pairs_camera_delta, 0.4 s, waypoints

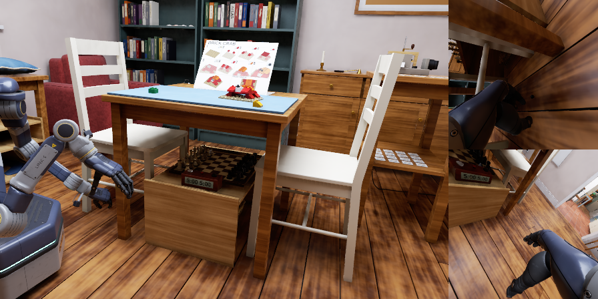R -366 139 995, -6 95 30, 99 2 11, 96, tips 15 -12 123, 21 106 124, 4 106 125, -13 107 122, -28 104 102. L -638 306 1637, -12 67 74, -99 -1 -15, 16, tips 15 -25 124, 15 -69 125, 6 -43 74, -10 -40 66, -22 -39 60. Base. Camera 912, 5 -95 -30

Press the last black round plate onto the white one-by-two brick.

R: position x=+0 y=+0 z=+0 | L: position x=+40 y=+44 z=+45 rotation rx=+1.5 ry=+1.4 rz=+0.8 thumb thumb_x=+0 thumb_y=+0 thumb_z=+0 index index_x=+0 index_y=+0 index_z=+0 middle middle_x=+0 middle_y=+0 middle_z=+0 little little_x=+0 little_y=+0 little_z=+0 | base forward=+0 left=+0 turn_left=+0.0
